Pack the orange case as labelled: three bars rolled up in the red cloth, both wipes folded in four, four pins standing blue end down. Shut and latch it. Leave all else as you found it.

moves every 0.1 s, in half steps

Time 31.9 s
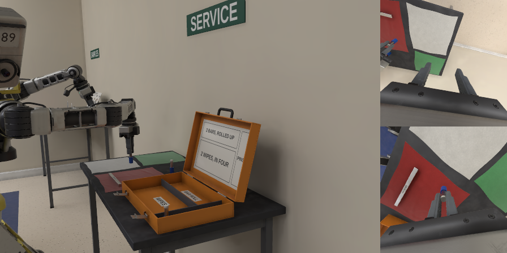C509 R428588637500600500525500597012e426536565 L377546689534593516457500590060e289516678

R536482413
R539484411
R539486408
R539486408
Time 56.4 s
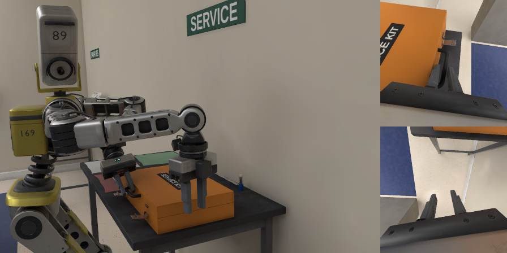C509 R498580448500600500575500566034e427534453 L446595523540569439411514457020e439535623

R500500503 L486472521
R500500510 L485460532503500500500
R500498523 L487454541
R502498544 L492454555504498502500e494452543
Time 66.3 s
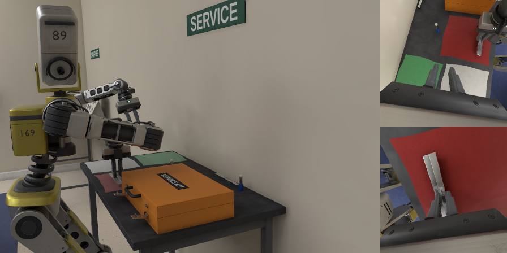C509 R418607608500600500590500543012e461555550 L430561670535585461411517457026e342534698

hold
hold
hold
R500500500500500500510
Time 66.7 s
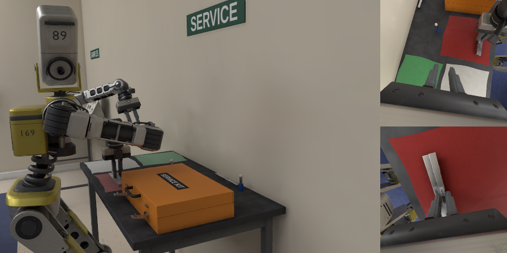C509 R418607608500600500590500543013e461555550 L430561670535585461411517457026e342534698

R500500500500500500505
hold
hold
R500500500500500500505
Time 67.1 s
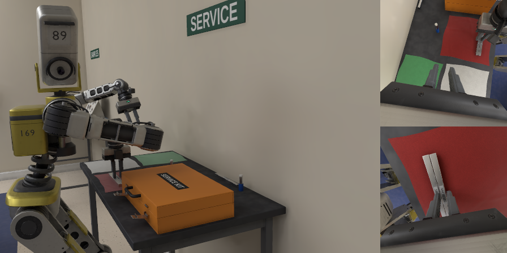C509 R418607608500600500590500543017e461555550 L430561670535585461411517457026e342534698

hold
hold
hold
R500494500
R500486500
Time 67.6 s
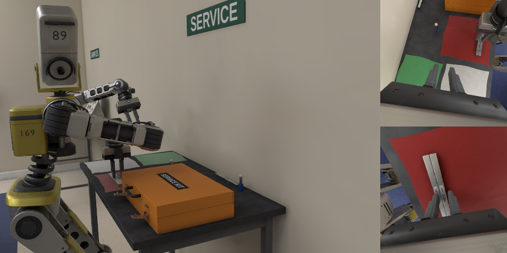C509 R419606608500600500590500543022e461555550 L430561670535585461411517457026e342534698

R506474501
R515458503
R531450506
R549450510
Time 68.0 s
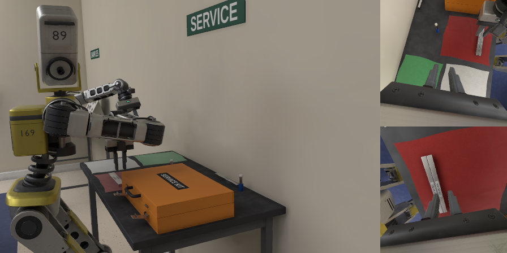C509 R423597609500600500590500543022e463550550 L430561670535585461411517457026e342534698

R568456515
R585464517
R592468519
R592470519
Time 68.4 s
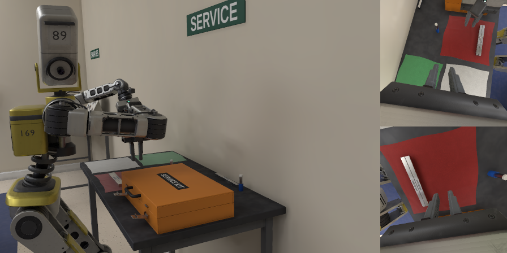C509 R441589613500600500590501543022e466544546 L430561670535585461411517457026e342534698

R589472516502500499500e505484491
R590476508502500496500
R593482498502500493500
R594488487504500492500
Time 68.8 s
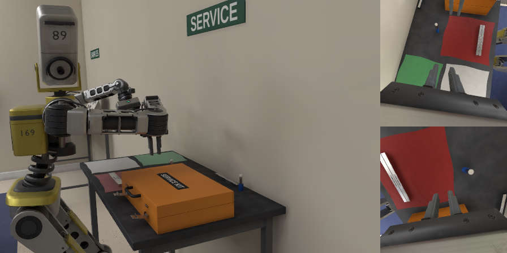C509 R461585614503600501590497543022e467540543 L430561670535585461411517457026e342534698

R594492480505500491500
R593496475506502488500
R593498472504502486500
R592498471506502488500
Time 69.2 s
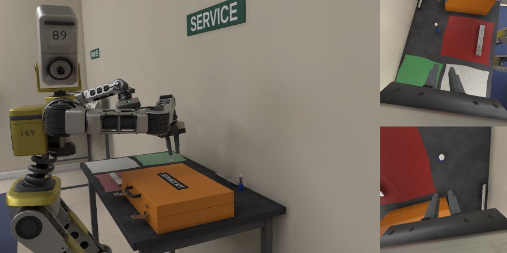C509 R481584608511599505590488542022e469538535 L430561670535585461411517457026e342534698

R592498471506502488500
R594498471507500487500
R594498471506500488500
R594498471506502488500
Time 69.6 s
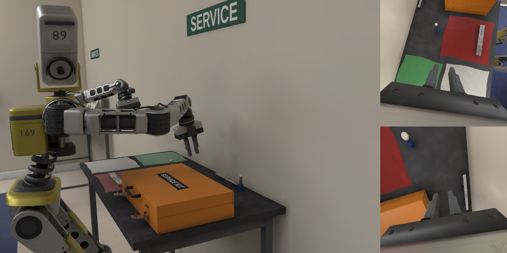C509 R502583602519598509589479541022e470537529 L430561670535585461411517457026e342534698

R591502474506502488500
R589506473506500488500
R584518477503500490500
R580534482502502493500
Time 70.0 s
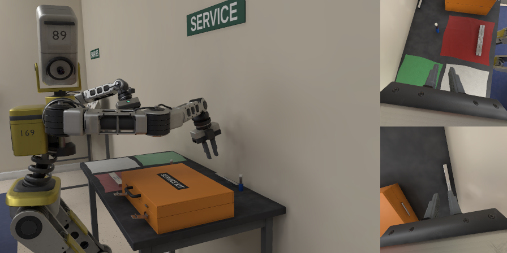C509 R521586597526596512587471540022e470538527 L430561670535585461411517457026e342534698

R567548491
R550556496502500496500
R533558500
R520552502
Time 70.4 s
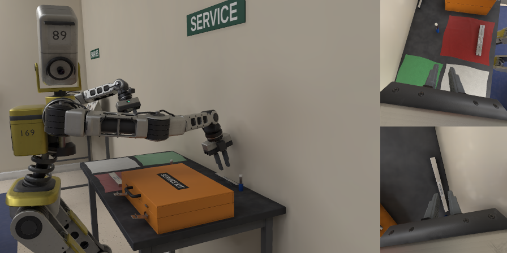C509 R531598596528595513587469539022e469543533 L430561670535585461411517457026e342534698

R510538503500500500500
R504522502
R500512500
hold
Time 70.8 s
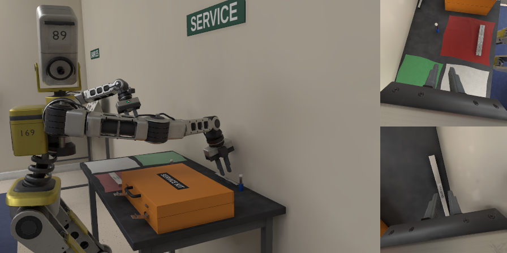C509 R532603596528595513587469539022e468545535 L430561670535585461411517457026e342534698

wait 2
R500500500
R500502500
R500506500
R500510500
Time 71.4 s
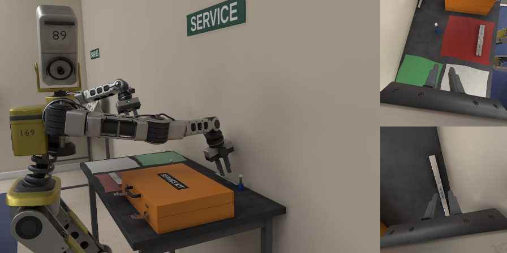C509 R532603596528595513587469539022e468545535 L430561670535585461411517457026e342534698

R501512502
R500512500
R500512500
R500512500
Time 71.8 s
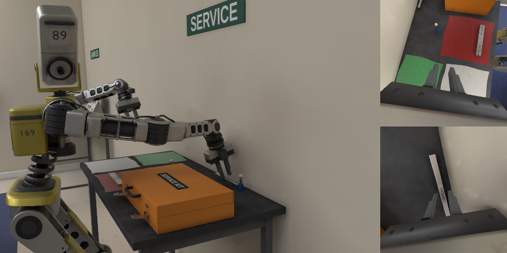C509 R532606596528595513587469539022e468547536 L430561670535585461411517457026e342534698

R500512500
R500510500
R500510500
R500510500
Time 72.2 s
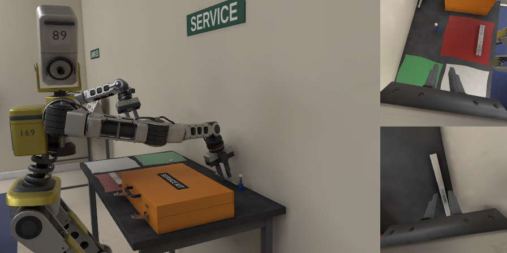C509 R532608596528595513587469539022e468548536 L430561670535585461411517457026e342534698

R500510500
R500506500
hold
hold
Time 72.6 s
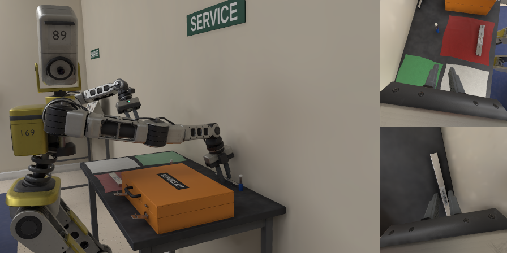C509 R532609596528595513587469539022e468548537 L430561670535585461411517457026e342534698

R500500500500500500494
hold
R500502500500500500484
hold
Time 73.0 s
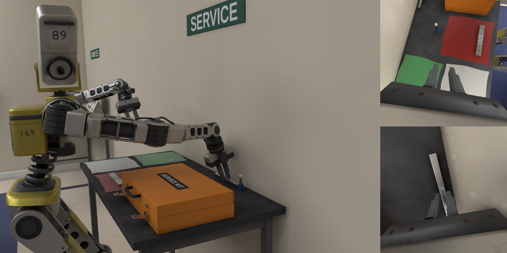C509 R532609596529595513587469539013e468548537 L430561670535585461411517457026e342534698

R502508499
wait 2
R500506500
R499502498
R499496498
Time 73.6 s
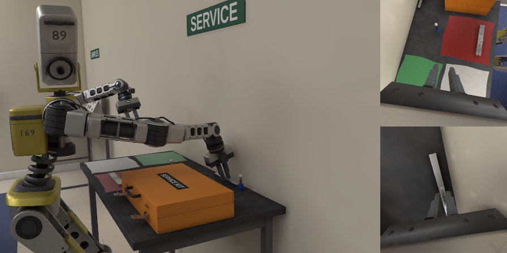C509 R532609596528595513587469539012e468548536 L430561670535585461411517457026e342534698

R496490498
R490480497
R485476497
R479478496
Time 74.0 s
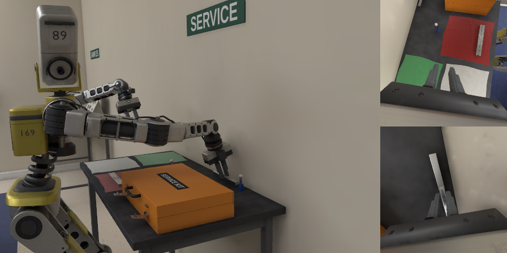C509 R530605596528595513587469539012e469547533 L430561670535585461411517457026e342534698

R476482496
R481486495
R488492497
R494496499
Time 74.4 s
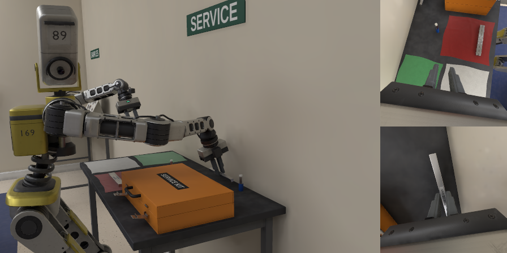C509 R526602595528595513587469539012e469546528 L430561670535585461411517457026e342534698

hold
hold
hold
R497496502
R491490507
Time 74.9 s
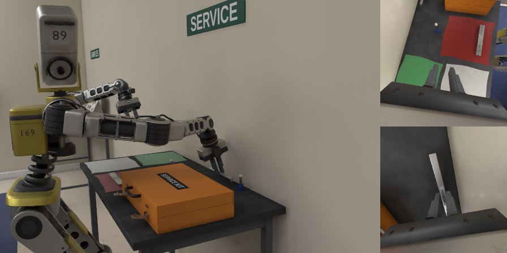C509 R525602595528595513587469539012e469545528 L430561670535585461411517457026e342534698

R482480512
R471472518
R460462524
R451456528
